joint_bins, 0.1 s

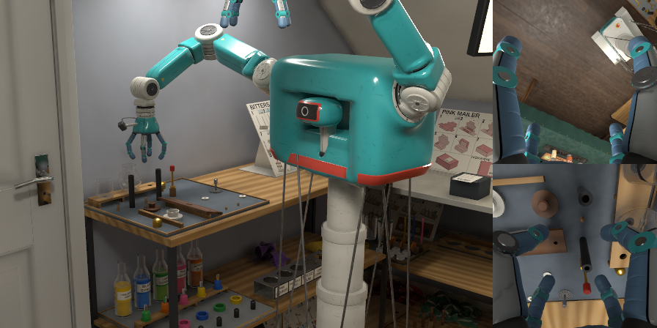R joints 31 110 -56 109 -77 61 -42, 309 -566 1030, 0 0 -100, -62 -78 0, 73, tips 0 -43 123, 43 0 123, 0 43 123, -43 0 123. L joints 137 35 -131 29 -30 115 -76, 504 239 1463, 0 0 -100, 0 -100 0, 126, tips 0 73 123, 73 0 123, 0 -73 123, -73 0 123. Torso joints 560. Base. Camera 1271 1216 1493, -59 -77 -24, -80 61 0

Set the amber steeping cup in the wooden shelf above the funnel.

129 124 129 121 128 131 125 147 128 128 128 128 128 128 128 128 128 128 128 128 128 127 128 127 128 128 128 255 128 128 128 128 128 128 128 128 128 128 128 128 128 128 128 128
